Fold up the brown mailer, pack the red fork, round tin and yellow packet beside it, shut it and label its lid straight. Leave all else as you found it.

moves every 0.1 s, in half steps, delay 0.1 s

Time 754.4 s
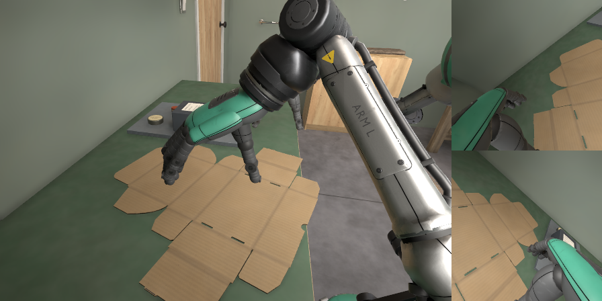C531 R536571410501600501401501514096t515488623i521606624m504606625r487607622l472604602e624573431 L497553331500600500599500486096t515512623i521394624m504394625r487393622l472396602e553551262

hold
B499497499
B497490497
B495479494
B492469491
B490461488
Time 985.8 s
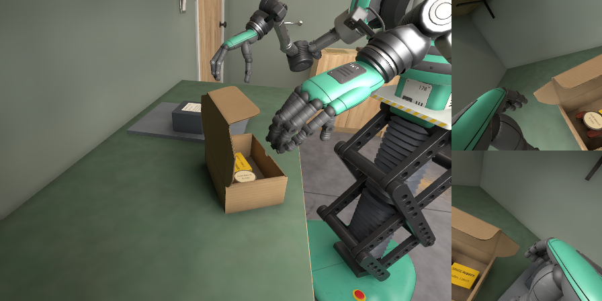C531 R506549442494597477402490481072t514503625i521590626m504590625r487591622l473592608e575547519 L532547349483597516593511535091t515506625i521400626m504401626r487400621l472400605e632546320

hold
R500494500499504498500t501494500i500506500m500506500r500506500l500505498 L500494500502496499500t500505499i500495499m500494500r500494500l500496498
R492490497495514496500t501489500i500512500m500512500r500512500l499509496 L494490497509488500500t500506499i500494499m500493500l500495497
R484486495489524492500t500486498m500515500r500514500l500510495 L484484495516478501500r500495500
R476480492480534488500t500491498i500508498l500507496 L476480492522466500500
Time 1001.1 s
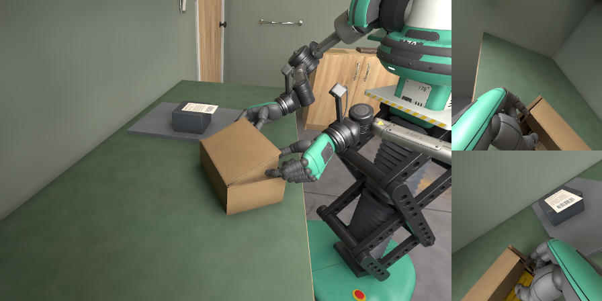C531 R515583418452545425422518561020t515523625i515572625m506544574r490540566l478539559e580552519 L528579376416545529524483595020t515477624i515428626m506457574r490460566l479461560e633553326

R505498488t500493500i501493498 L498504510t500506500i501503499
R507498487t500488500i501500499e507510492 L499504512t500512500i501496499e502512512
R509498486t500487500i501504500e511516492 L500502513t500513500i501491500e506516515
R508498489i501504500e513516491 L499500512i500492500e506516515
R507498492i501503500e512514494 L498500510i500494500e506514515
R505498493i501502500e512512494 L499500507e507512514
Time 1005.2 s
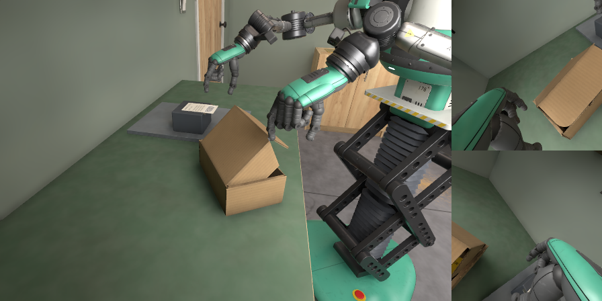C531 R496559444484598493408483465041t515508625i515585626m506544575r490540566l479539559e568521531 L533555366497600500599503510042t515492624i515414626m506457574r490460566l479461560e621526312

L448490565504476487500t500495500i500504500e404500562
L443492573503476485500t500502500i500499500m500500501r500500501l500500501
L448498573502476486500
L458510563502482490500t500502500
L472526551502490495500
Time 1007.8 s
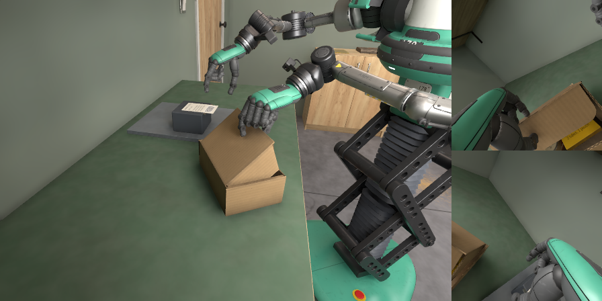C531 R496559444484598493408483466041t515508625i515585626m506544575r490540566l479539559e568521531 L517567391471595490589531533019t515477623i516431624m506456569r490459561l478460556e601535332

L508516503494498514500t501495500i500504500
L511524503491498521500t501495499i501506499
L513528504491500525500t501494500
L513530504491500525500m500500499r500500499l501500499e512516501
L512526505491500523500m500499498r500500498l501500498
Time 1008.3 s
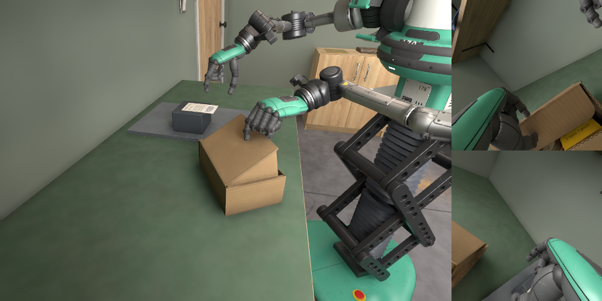C531 R496559444484598493408483466041t515508625i515585626m506544575r490540566l479539559e568521531 L520572392454587483582549530016t515475624i516432625m506457569r490459561l478460556e604539332

L508522503493500517500t500497499i500504499r500499498
L504514503497500511500t500499500i500503500
Li500502500r500500501
L500504500t501500500i500501500m500501502l500500501
Lt501500500r500501502l500500502
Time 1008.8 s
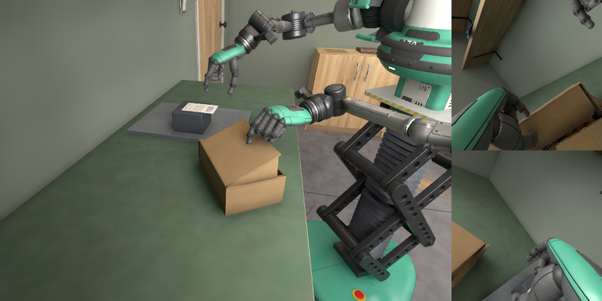C531 R496559444484598493408483466041t515508625i515585626m506544575r490540566l479539559e568521531 L521575392444580480575559528017t515476624i515431625m506456567r490459560l479460554e606542333

Li500501500m500500503r500500502l500501502
Lr500500502l501501502
Li500501500m500500502r500500502
Rt500499500i501502500m500500501 Lm500500502l500500502
Rt500494500i503507500m499501513 Lr500500501
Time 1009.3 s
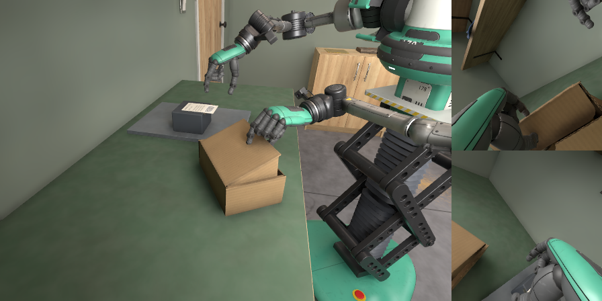C531 R496559444484598493408483466041t515508625i515585626m506544575r490540566l479539559e568521531 L521575392444580480575559528019t515476624i515429626m506457571r490459563l479461557e606542333

Rt500487500i505513500m498514534 Ll500500501
Rt500483499i506513500m499544546
Rt500486498i506512498m501553533
Ri504507498m502545513
Rm501523502
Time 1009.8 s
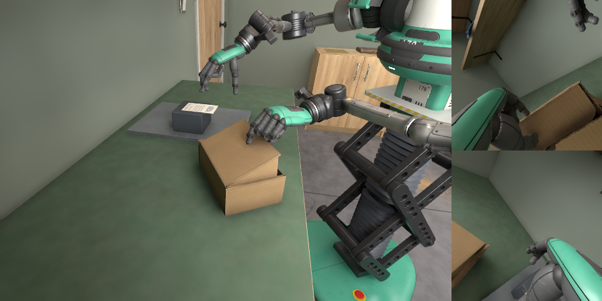C531 R496559444484598493408483466092t515490623i523603625m505590625r490540566l479539559e568521531 L521575392444581480575559528019t515477624i515429626m506456572r490459564l478461558e606542333

Rm500510500
Ri500501500m500504500
Lt500500499m500500501r500501501
hold
hold
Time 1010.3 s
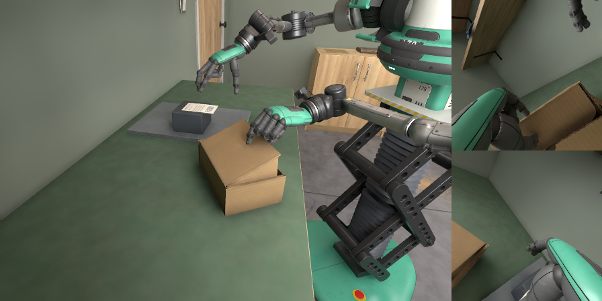C531 R496559444484598493408483466096t515488623i524606624m506606625r490540566l479539559e568521531 L521575392444581480576559528020t515477624i515429626m506457572r490460564l478461558e606542333

R504504507498504510500t500509501i500493501m500497500 L498498496503500492500t500499501i500501500
R506510515498512522500t500514501i500487501m500491500 L499496498506498486500t500499500
R510516524499520532500t500516501i500486501m500488500 L502496499507498483500t500499500i500499500
R513518529498524539500t500514500i500488500m500488500 L503498501505500484500t500501500i500499500
R515520533496526545500t500514500i500488500m500488500 L504498500505500484500t500501500i500499500
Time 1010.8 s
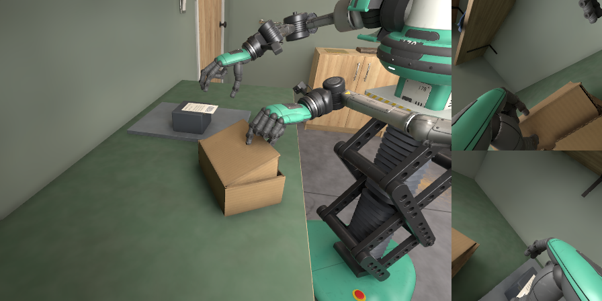C531 R497561448466594495409466475075t515504624i524592625m506596625r490540566l479539559e572522534 L522575392452586483581550531023t515479624i515427626m506456572r490460564l478461558e606541332

R513522534496528547500t500514500i500488500m500488500 L505498502505500484500t500502500i500499500
R513524534495530550500t500512500i500488500m500488500 L508502503504500487500t500505500i500495500
R512524532496530549500t500503500i500493500m500488500e511540490 L508506503505500488500t500511500i500490499m500500501r500500501l500500501
R512524532496530547500t500502500i500495500m500490500 L508508503503500489500t500515500i500485498
R510526531497528547500t500502500i500496500m500495500 L508508503503500492500t500510500i500487499m500500501
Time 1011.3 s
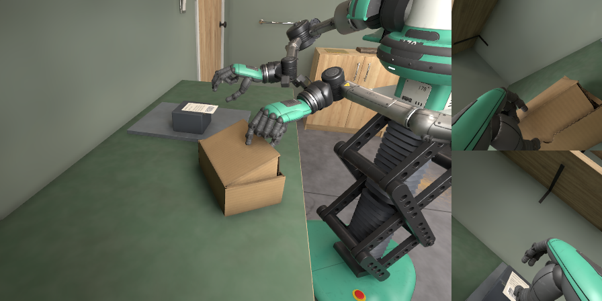C531 R499566457430571505429430498041t515519624i524575625m506576625r490540566l479539559e578530535 L524575393463592487586539532037t515488624i515416625m506456573r490460565l478461559e605541332

R508534528497524542500i500497500m500497500 L511512503502500495500i500491499m500500501r500500501
R508540523498520535500t501505499i500497499m500497499 L511514503503500496500i500499500e501500497
R505548513498514522500t500501500i501500500m500499500 L512518505t500501500i500504501
R503556505500508509500i500501500 L511520503i500507501
R499550503 L509520504501500497500i500509501
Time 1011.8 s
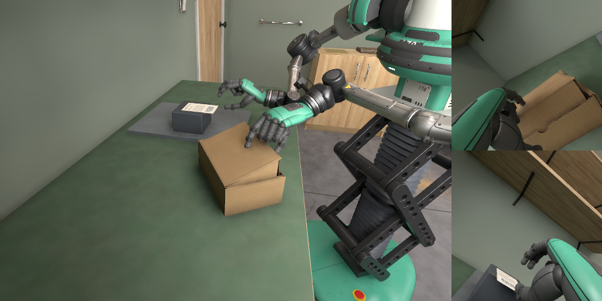C531 R501575463414548517453412510034t515523624i524571625m506571625r490540566l479539559e579542529 L526579394467594488588535533051t515496624i515403624m506456574r490460566l478461559e606541332

R500538500 L506518503i501509501
R500520500500500500500 L505516502i501509501
L503516501
R500500500 L503514501i500508501
L503514501i500507501
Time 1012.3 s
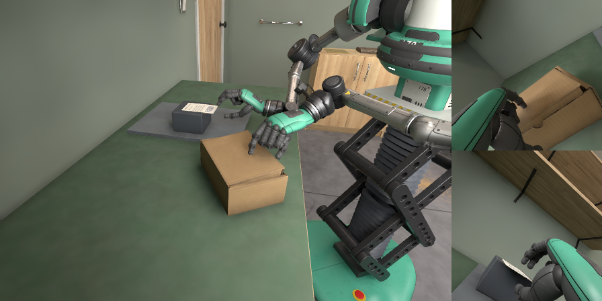C531 R501582464414547518454412510035t515522624i524572625m506572625r490540566l479539559e580546526 L527583394467594488588535533048t515496624i515409625m506456574r490460566l478461559e607543332

L503512501
L501512502
hold
hold
L500502500
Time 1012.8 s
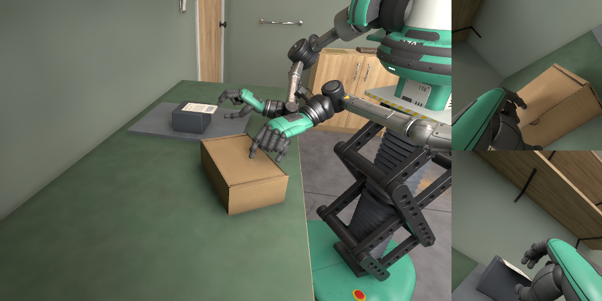C531 R501582463414547518454412510035t515522624i524572625m506572625r490540566l479539559e580546526 L528586395467594488588535533047t515496624i515412626m506456574r490460566l478461559e607544333

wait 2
R494502501 Li501504500
R488504502
R479504504
R473506505e490496494
R469506505e487496493
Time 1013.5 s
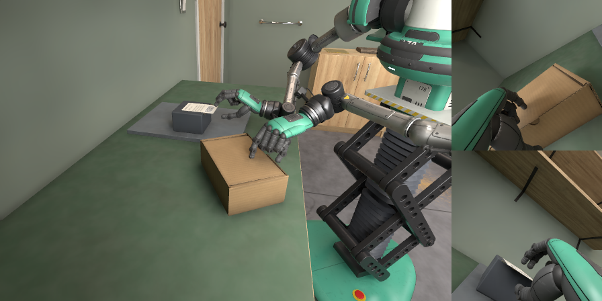C531 R498583464414547518454412510035t515522624i524572625m506572625r490540566l479539559e580546525 L528586395467594488588535533047t515496624i515411625m506456574r490460566l478461559e607544333

R471506504
R478504505 Li501503500
R484502504
R490502503
hold
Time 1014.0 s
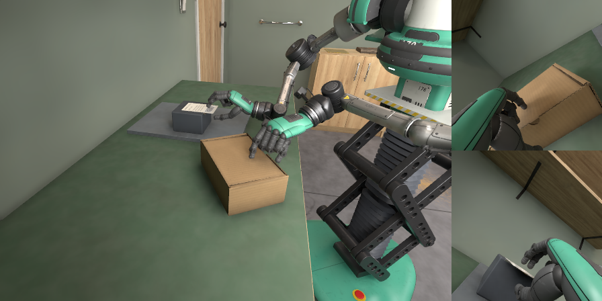C531 R492584465414547518454412510035t515522624i524572625m506572625r490540566l479539559e578546523 L528586395467594488588535533047t515496624i515412625m506456574r490460566l478461559e607544333

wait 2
Li500502501
Rt500502500i500498500m500497500
Rt500504500i500496500m500495500
Rt500504500i500496500m500495500
Rt500504500i500496500m500495500
Rt500504500i500496500m500495500 Li500501500
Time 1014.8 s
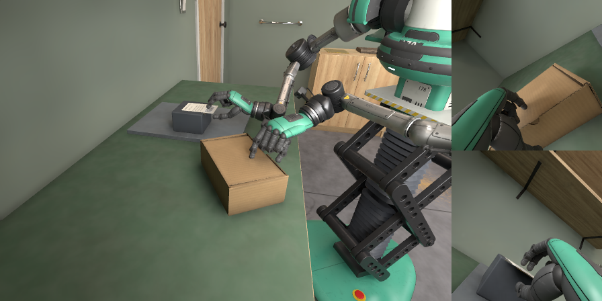C531 R491584465414547518454412510027t515526624i524568625m506567625r490540566l479539559e577546523 L528586395467594488588535533047t515496624i515412626m506456574r490460566l478461559e607544333

Rt500504500i500496500m500495500
Rt500504500i500496500m500495500 Li500501499
Rt500504500i500496500m500495500
Rt500504500i500495500m501500500
Rt500504500i500495500 Li500501500
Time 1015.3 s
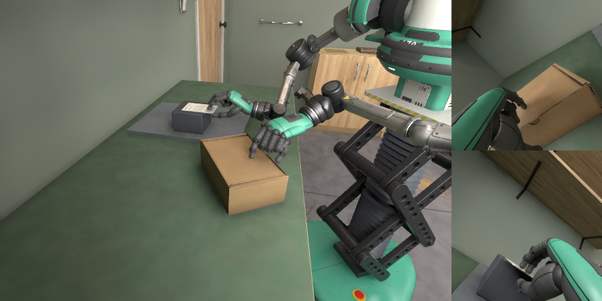C531 R491584465414547518454412510015t515532624i524562625m506561626r490540566l479539559e577546523 L528586395468594488588534533047t515496624i515411625m506456574r490460566l478461559e607544333

Rt500504500i500495500m500501499
Rt500504500i500500499
Rt500504500i500501499 Li500500501
Rt500504500
Rt500504500
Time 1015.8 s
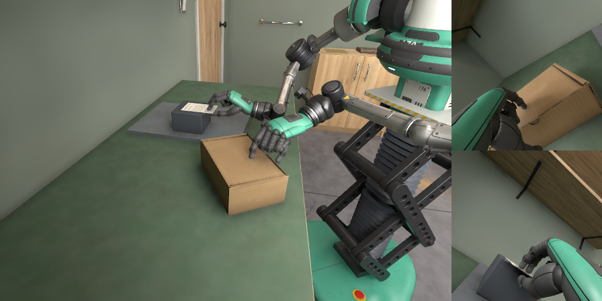C531 R491584465414547518454412510009t516538624i524561625m506562625r490540566l479539559e577546523 L528586395468594488588534533047t515496624i515411625m506456574r490460566l478461559e607544333

Rt499504500
Ri499500500
Rt500502499i499498500m500498500
Rt501504498i499497499m500497499r500500498l500500498 Li500500499
Rr500500497
Rt500504499i500496499m500496499r500500497l500500497
